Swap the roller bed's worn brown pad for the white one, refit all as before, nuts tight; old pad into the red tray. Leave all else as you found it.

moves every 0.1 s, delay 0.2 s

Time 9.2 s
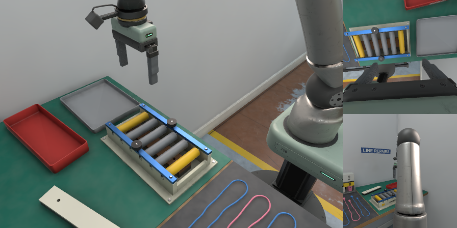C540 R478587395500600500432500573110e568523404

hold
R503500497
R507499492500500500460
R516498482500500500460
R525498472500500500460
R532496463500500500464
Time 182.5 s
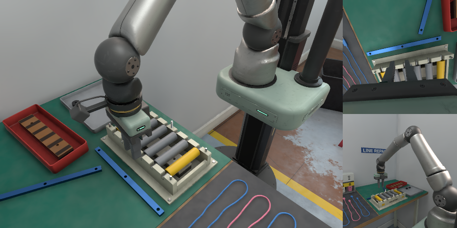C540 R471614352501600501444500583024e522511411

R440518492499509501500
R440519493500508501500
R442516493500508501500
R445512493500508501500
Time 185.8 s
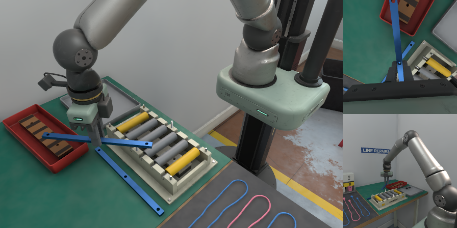C540 R462613365499600500522500597013e524509413

R554500527500524499500
R554500527501524499500
R553501526501523499500
R543504521500518500500
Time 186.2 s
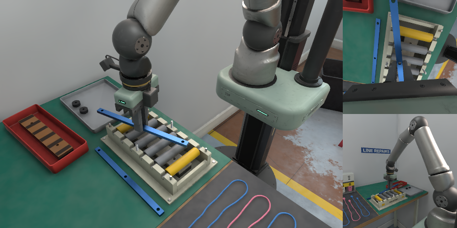C540 R486614377500600500557500582013e541497420

R529507515500513500500
R515506507501507499500
hold
hold
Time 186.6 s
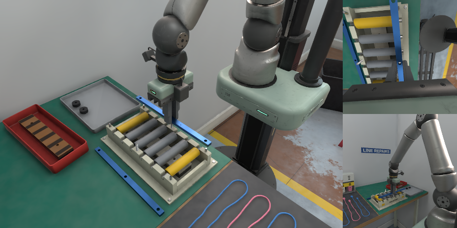C540 R500616383500600500573500569013e549494425

hold
R500500500
R500501500
R500501499
R500502499
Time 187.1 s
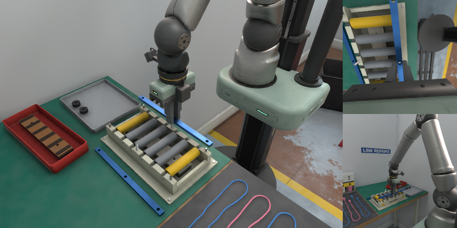C540 R500616383500600500572500569013e549494425

R500504500
R500505500
R500505500
R500505500
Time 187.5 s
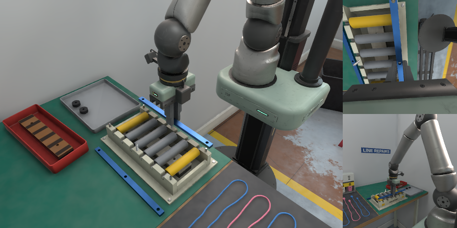C540 R500617383500600501572500569013e548494424

R500505500
R500505500
R500505500
R500505500
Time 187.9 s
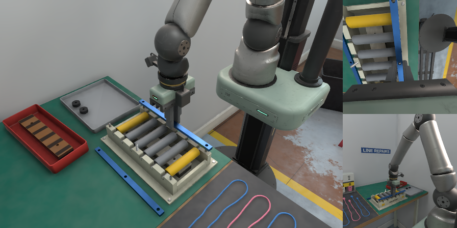C540 R500620383500600500572500569013e547495423

R500505500
R500504500
R500504500499500500500
hold
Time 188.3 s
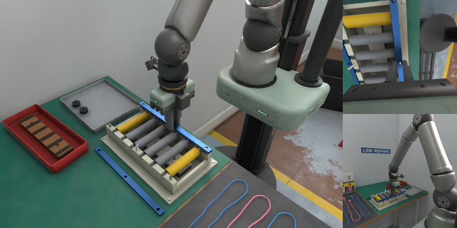C540 R500622383500600501572500569013e546496422

hold
hold
R500500500500500500511
hold
hold
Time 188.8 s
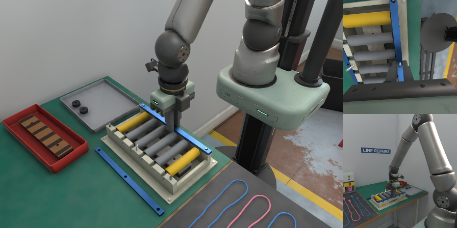C540 R500623383500600500572500569013e545496421

hold
hold
hold
R500498500
R500494500
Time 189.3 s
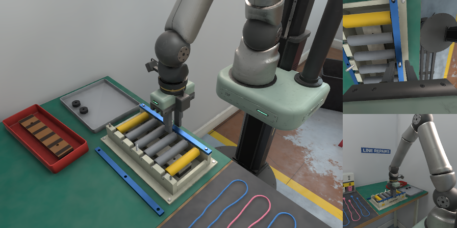C540 R500623383500600500572500569024e545496421

R500486499
R499477498
R493472493
R483473482
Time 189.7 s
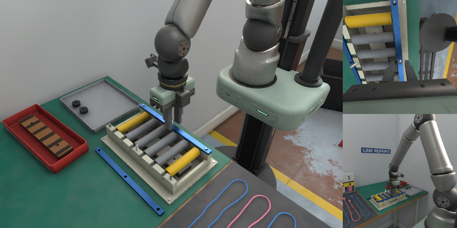C540 R500617383500600500572500569024e548494425

R472479470
R464488461e477514477
R461500457e469521469
R460514456e466528463
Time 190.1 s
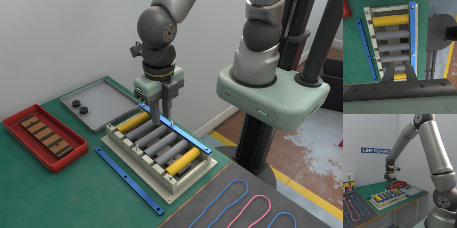C540 R488607371500600500572500569024e544497420

R464527459e467533463
R472537468
R481537479
R491528491
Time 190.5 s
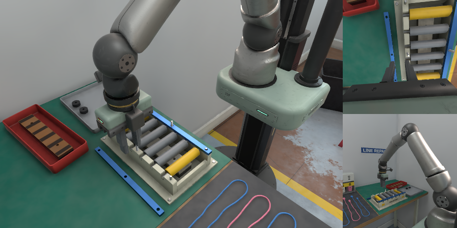C540 R473618354501600500573499569024e529511405

R498516498
R500506500
hold
hold
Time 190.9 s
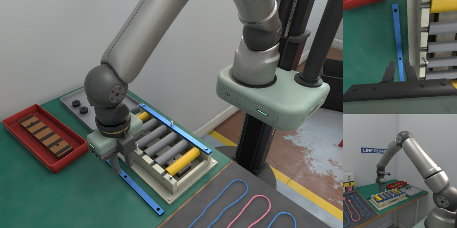C540 R470626351500600500572500569024e525515401

R501512501
R501523501
R500523501
R500516500
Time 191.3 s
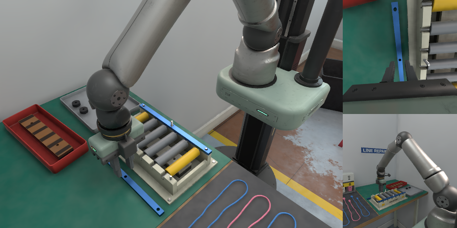C540 R471631351500600500572500569024e524517399

R500508500
R500503500
hold
R500500500500500500476
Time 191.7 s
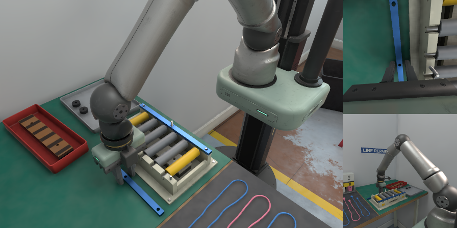C540 R470635351500600500572500569024e523519398

hold
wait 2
R500499500
R500493500
R500484500
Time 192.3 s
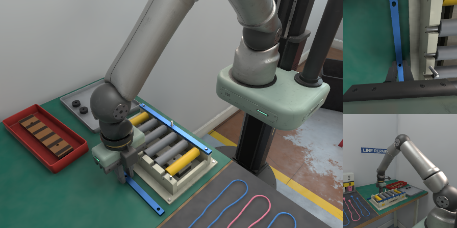C540 R470635351500600500572500569013e523519398

R501471502
R503461505
R507461511
R510468517
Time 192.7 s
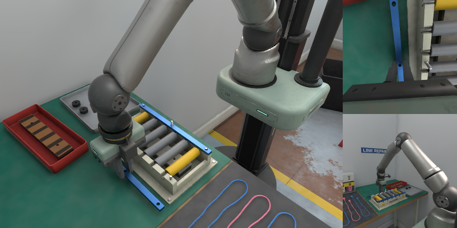C540 R471626352500600500572500569013e527513402

R512480521
R512492521
R509502516
R505506510
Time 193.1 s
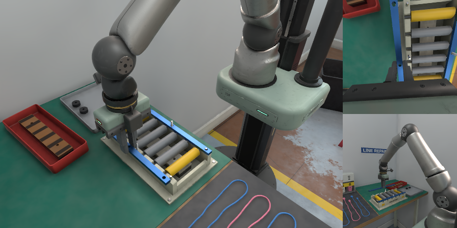C540 R475614360500600499572500569013e534505410

R502505505
hold
hold
hold
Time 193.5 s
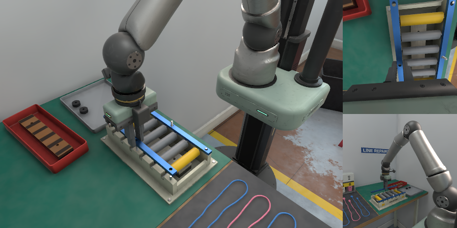C540 R478616364500600500572500569013e534504411

hold
R500501500
R500502500
R500504500
R500505500
R500505500
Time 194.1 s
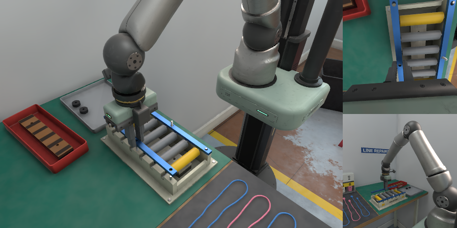C540 R478617364500600500572500569013e534505411

R500505500
R500505500
R500505500
R500504500
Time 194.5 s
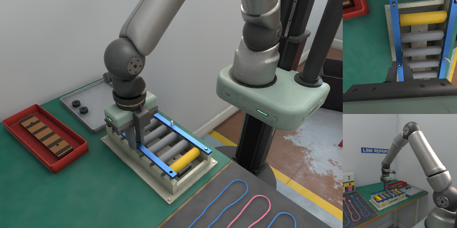C540 R478619364500600500572500569013e533506410

R500504499
R500505499
R500505500
R500505500
